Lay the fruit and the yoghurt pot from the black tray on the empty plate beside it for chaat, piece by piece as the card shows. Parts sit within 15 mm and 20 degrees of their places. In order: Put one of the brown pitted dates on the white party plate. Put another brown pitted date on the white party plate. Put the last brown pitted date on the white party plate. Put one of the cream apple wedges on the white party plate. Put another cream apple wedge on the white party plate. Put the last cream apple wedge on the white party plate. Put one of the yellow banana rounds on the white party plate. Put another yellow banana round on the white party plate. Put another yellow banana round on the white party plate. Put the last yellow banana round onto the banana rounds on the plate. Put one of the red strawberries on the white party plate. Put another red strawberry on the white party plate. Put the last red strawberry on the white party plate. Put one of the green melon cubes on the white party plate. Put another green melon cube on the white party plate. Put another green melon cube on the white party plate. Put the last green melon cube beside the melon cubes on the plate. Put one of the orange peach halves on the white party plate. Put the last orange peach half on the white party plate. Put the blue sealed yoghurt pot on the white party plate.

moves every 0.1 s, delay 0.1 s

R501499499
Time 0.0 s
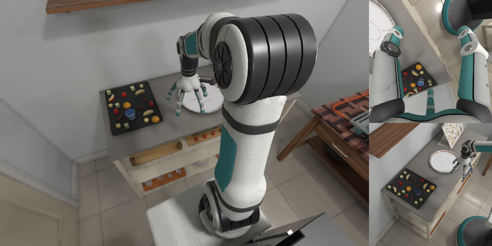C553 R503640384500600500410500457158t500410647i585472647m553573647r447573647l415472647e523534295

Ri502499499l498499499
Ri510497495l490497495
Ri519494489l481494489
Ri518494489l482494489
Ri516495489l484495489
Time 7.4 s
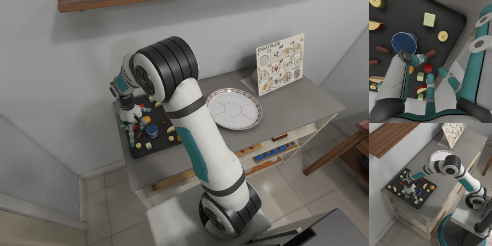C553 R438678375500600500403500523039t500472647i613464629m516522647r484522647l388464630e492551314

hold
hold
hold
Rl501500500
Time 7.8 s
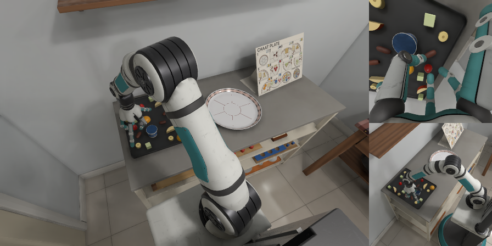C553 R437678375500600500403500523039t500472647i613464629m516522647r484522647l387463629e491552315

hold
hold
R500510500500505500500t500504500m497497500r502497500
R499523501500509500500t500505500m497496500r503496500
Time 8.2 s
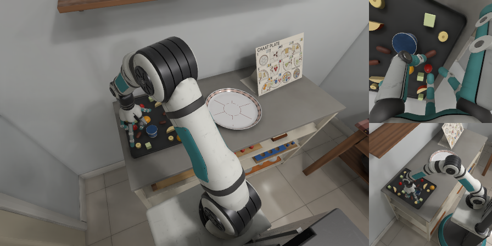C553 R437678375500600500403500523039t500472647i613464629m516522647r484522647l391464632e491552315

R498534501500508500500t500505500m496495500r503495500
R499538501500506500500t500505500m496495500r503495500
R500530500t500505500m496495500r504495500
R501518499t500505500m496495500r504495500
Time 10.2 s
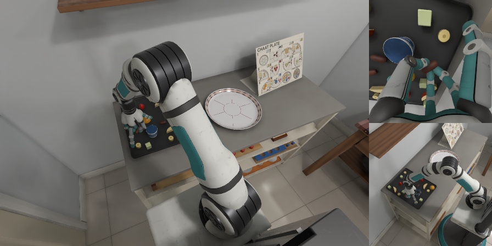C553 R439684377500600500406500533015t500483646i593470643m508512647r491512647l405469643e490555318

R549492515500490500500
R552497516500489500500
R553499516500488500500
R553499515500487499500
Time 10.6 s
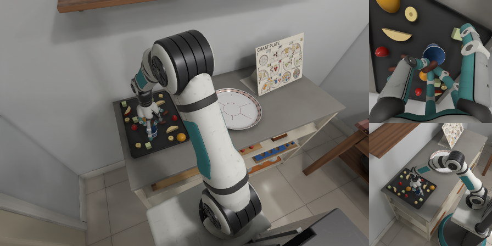C553 R458679383499600500402499518015t500483646i590471645m508512647r491512647l405469643e500549318

R553499515500487499500
R553499516500487500500
R553500515500487500500i499500500m497492495
R553499515500487499500
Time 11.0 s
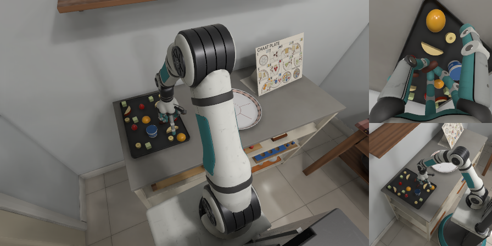C553 R482679390499600500400499498015t500483646i590471645m508512647r491512647l405469643e510548320

R553499516501486499500
R552499516501486499500
R552500515500486499500m497492496r503490495
R553500515500486500500
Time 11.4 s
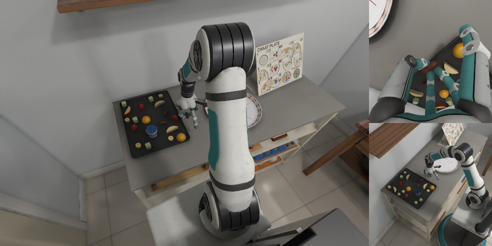C553 R502679396499600500402499479015t500483646i589471645m508512646r491512647l405469643e519548323

R553499515500487500500
R552499515501487499500
R552499515501487499500
R552499515500487499500
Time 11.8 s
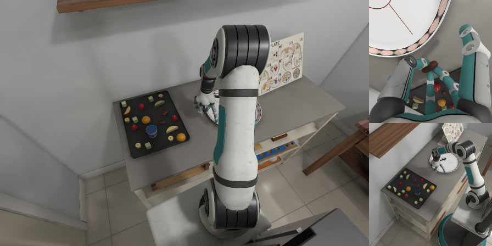C553 R528680404499600500410499457015t500483646i589471645m508512646r491512647l405469643e528550327

R552499515500487500500
R552499515500487500500
R552500515501488499500
R551502515501489499500
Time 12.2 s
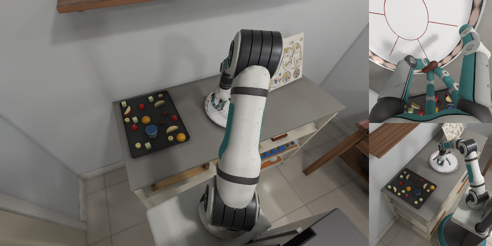C553 R551680411499600499420499439015t500483646i589471645m508512646r491512647l405469643e538555332

R549506514500489499500
R541517512500490499500
R530526508501492500500
R515528504501496500500
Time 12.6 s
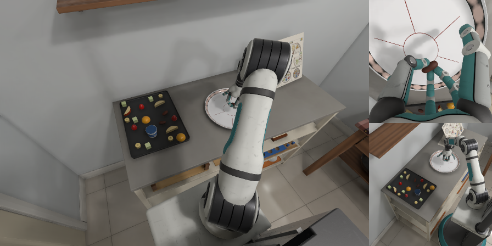C553 R572684418500600499432499427015t500483646i589471645m508512646r491512647l405469643e548564338

R504526500
R499520499
R499512499
R499505499m498492496r503490495
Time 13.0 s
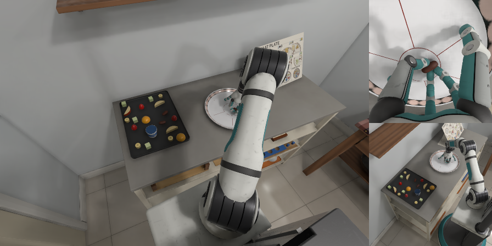C553 R576696419499600499435499424015t500483646i589471645m508512646r491512647l405469643e551571342

hold
hold
hold
hold
R499501499500499500500t500506497m499496498r501495498l498499499
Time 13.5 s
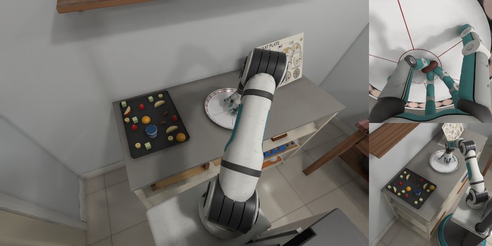C553 R577697419500600500435500424015t500483646i589471645m508512646r491512646l405469643e551572343

R499502499t500499500m499500500r500499500l499500500
Rm500501500r499500500
R499502498m501501500r499501500
Rt500499500
Ri502499499m502502500r498502500l498499499
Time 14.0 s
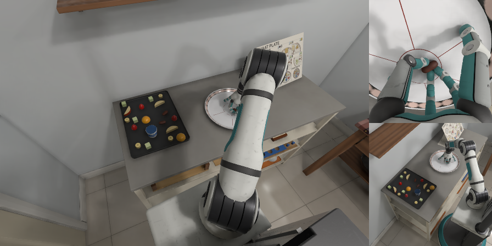C553 R577697420500600500435500424017t500482646i589471645m509513646r491513646l406470644e551572343

Rt500494500i506498497m505506500r495505500l495498497
Rt500492500i513496493m507508500r494508500l490497493
Rt500491501i513496492m507508501r493508501l487496490
Ri513496491m505507501
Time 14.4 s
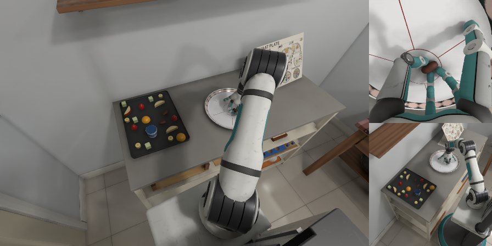C553 R576697420500600500435500424028t500477645i597468641m513517645r487517645l400468640e551572343

R500500498t500491501i511496492m506508501r494508501l493498495
R500498498t500488501i509497493m507510501r493509501
R499493498t500489501i506498495m507509501r494509501l496499497
R499484498t500495501m503503501r498503501l494498494
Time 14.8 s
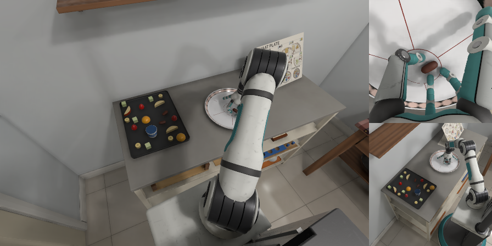C553 R576696419500600500435500424050t500466646i610464632m519527646r481526646l393466634e551572342

R499474499t500502500m499499500r501499500l495498495
R495468499500503500500t500509498i498501502m495494498r505494498l498499498
R483468498500509500500t500502500i501500499m498498500r502498500l496499496
R469474498500514500500t500503500m498497500r502498500
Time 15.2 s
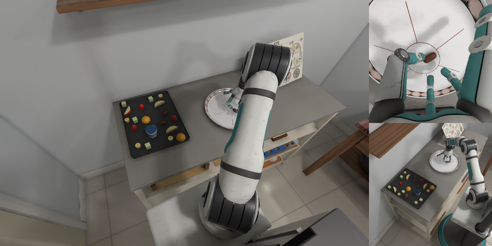C553 R575685419500600500432500426047t500469646i611464631m519526646r482525646l391465633e550566339

R456484498500517500500t500502500i501500499m499499500r501499500l497499497
R448492497500520500500t500500501i501500499m500500501r500500501l497499497
R446497497499522500500t500501500m499499500r500499500
R446498497499523500500r499500500l498499498
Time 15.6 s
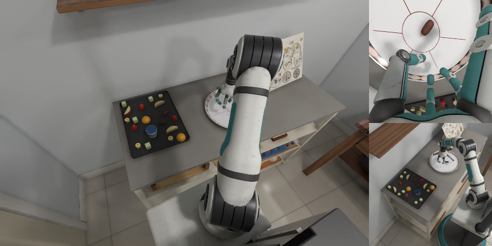C553 R558679419500600501417501445044t500470646i612464629m518525646r483524646l391465632e541559336

R446499498500523501500t500501500r500499500
R446499497501523501500
R447499497500524500500l496499496
R447499497500525501500
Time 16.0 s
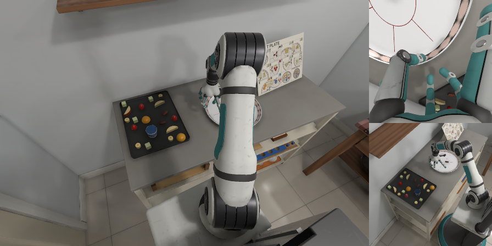C553 R531679418500600500402501482044t500470647i613464629m517524646r482524647l391465633e530557335

R446500498500525501500
R446499498500524501500l498499498
R447499498500524500500
R447499498500524500500
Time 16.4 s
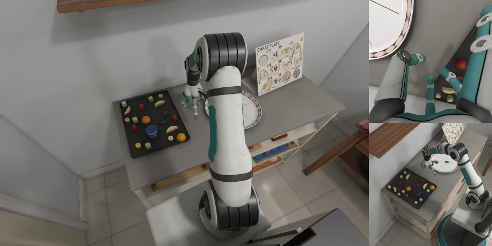C553 R506679417500600500402500520043t500470647i613464629m517524646r482524647l391465633e520557335

R446499498500523501500l496499496
R448500497500521501500
R453500498500519501500
R459502498500516501500
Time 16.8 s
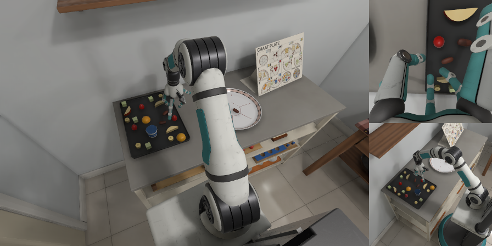C553 R486679416501600500413501549043t500470647i613464629m517524646r482524647l390465632e510560335

R468507498500512501500
R478510499500509501500
R490510499500506500500
R497507499501503500500
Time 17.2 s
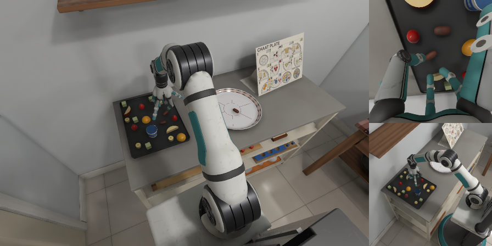C553 R470683416500600499425501566043t500470647i613464629m517524646r482524647l390465632e503565336

R500503500
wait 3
R501499499
hold
hold
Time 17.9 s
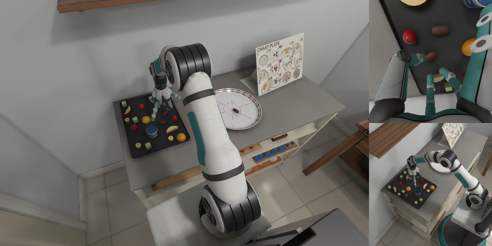C553 R469685416500600500426500567043t500470647i613464629m517524646r482524647l390465632e502566337

R502506500t500501500r501499500
R503514500500499500500t500505500m498497500r503496500
R503521500t500505500m497496500
R502524500t500505500r504496500
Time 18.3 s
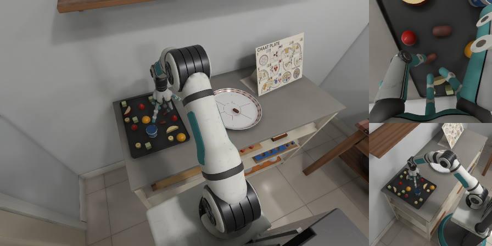C553 R470689416500600500425500567039t500473647i613464629m516523646r484522647l390465632e502567338

R501520500500500501500t500505500m497496500r504496500
R501512499t500505500m497496500r503496500
R501505499t500505500m497496500r503495500
R501501499t500505500m497496500r503495500
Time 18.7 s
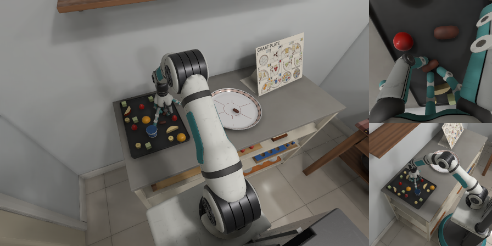C553 R470697416500600500425500567027t500479647i613464629m513518647r488517647l390465632e501572341

Rt500505500m497496500r503495500
Rm497496500r503495500
Rt500500499m497496500r500500499
Rt500502499m499499500r502498499
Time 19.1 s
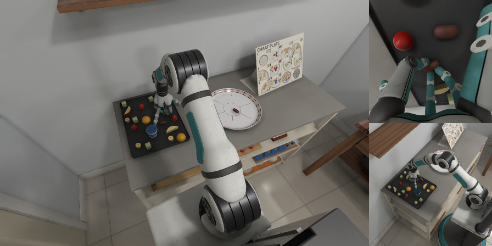C553 R470696417500600500425499567019t500482648i613464629m510514647r490514648l390465632e501572341

Rt500507497i498500501m498497498r504495497l498499498
Rt500511495i495501505m496495496r506492496l501500500
Rt500513493i494502505m495492494r507490494l504501503
Ri494502505l506502504
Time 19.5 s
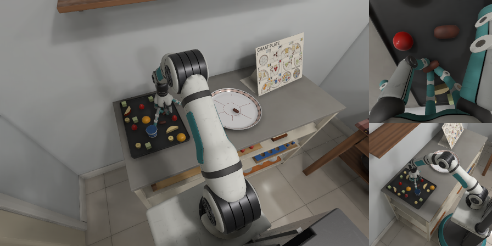C553 R470697417500600500425499567017t500484647i611464631m509514646r491514647l392465634e501572341

R501499498t500511494i493502506r506490494l504501503
R501494498i495501504m496493496l502500501
R501487499i497501502
R501476499l499500499
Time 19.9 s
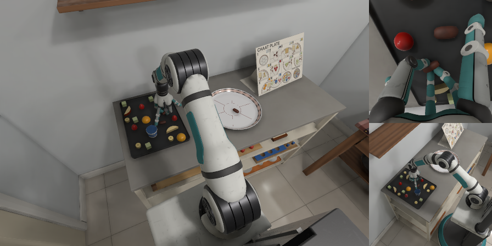C553 R470696416500600500425500567016t500484646i602467638m509513646r491513647l401468641e501571341

R503469500500499500500
R513469501500498500500i498501501r505490494
R526473503500496500500i497501502
R539482505499494500500i496501502
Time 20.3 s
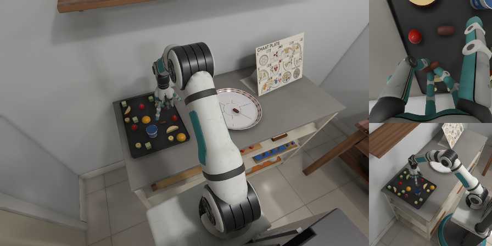C553 R474683417500600500424499565016t500484646i599468641m509513646r491513647l405469643e504565337

R549491508499493500500
R553497508500493500500i497501502
R553499507500493500500i496501502
R552499507500493499500
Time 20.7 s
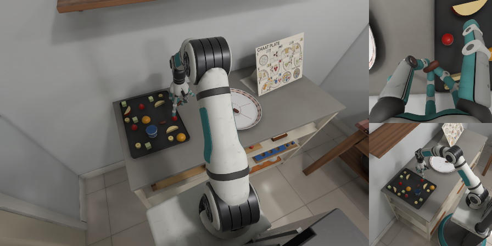C553 R495679420499600500417499556016t500484646i595469643m509513646r491513647l405469643e513561336

R552500507500492499500i498501501
R552500507500492500500i498501501r504489494
R552499507500492500500
R552499507501492499500
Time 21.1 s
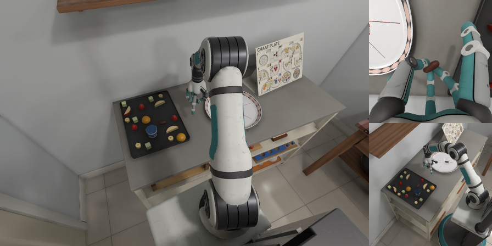C553 R515680423499600499412500547016t500484646i592470644m509513646r491513647l405469643e523561338

R552499507501492499500
R551499507500492500500
R551499507500493500500
R552500507500493499500
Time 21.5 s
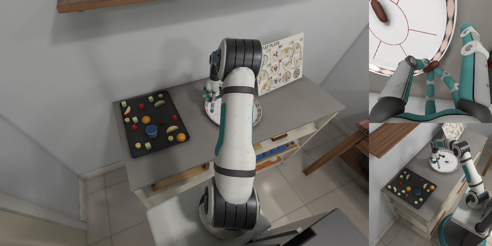C553 R541680427499600500406499534016t500484646i591471645m509513646r491513647l405469643e533563340

R552500506500493499500
R551503506500493500500i499500500m497493496
R548508507501493500500
R537518505501494499500
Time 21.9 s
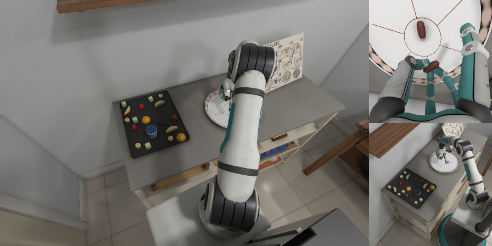C553 R564681431499600499403499524016t500484646i590471645m509513646r491513647l405469643e543569343

R525526503500496499500
R512528501
R503525499
R499517498
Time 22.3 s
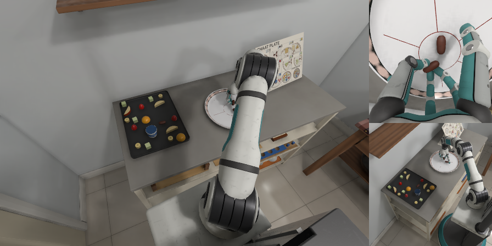C553 R573693432499600499402500519016t500484646i590471645m509513646r491513647l405469643e549578347

R499511498
R499505499
hold
hold
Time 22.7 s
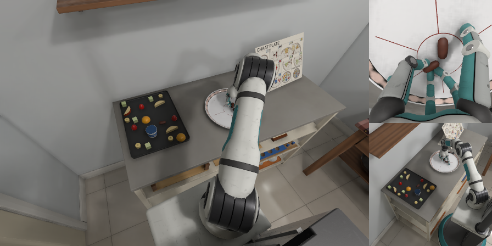C553 R573697432500600500402500519015t500484646i590471645m509513646r491513646l405469643e550581349

Ri499500500m498493497r504489495
hold
hold
Rt500506497m499496498r502495497l498499499
R500502499t500501500i501500500m499500500r500501500l499500500
